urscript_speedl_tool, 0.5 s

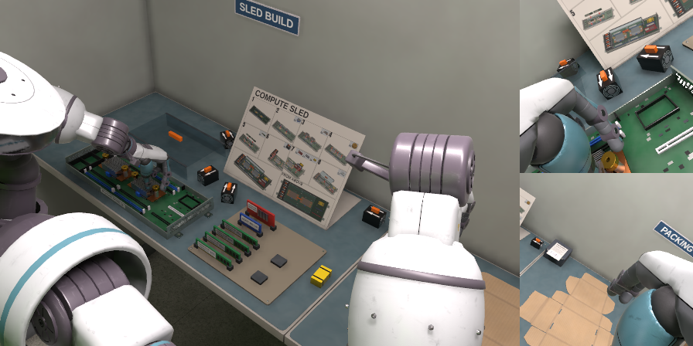R 266 602 614, 0 100 0, 67 0 75, 119, tips 21 -14 152, 30 130 154, 6 130 155. L -292 1075 1347, -1 100 0, -66 0 -75, 0, tips 5 -45 154, 40 -72 155, 9 -56 91. Base. Camera 1133, 1 60 80, 100 -2 0

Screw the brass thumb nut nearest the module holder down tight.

speedl(in_tool([0.000, 0.000, 0.000, 0.00, 0.00, 0.00]), a=5) # right
rq_move(0) # right
set_thumb([0.000, 0.000, 0.000]) # right
set_index([0.000, 0.000, 0.000]) # right
set_middle([0.000, 0.000, 0.000]) # right
speedl(in_tool([0.000, 0.000, 0.000, 0.00, 0.00, 0.00]), a=5) # left
rq_move(236) # left
set_thumb([0.035, 0.007, -0.002]) # left
set_index([-0.033, -0.006, -0.002]) # left
set_middle([0.000, 0.000, 0.000]) # left
set_base([0.000, 0.000, 0.000])
